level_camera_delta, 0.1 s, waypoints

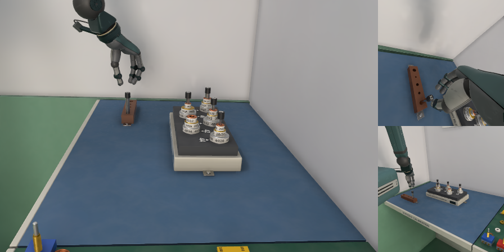R -171 227 995, 0 100 0, 74 0 67, 24, tips 14 27 125, 24 66 126, 6 67 125. Camera 356, 2 34 94, 100 -5 0

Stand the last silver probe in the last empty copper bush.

R500502500500500500501t500500500i500500500m500500500
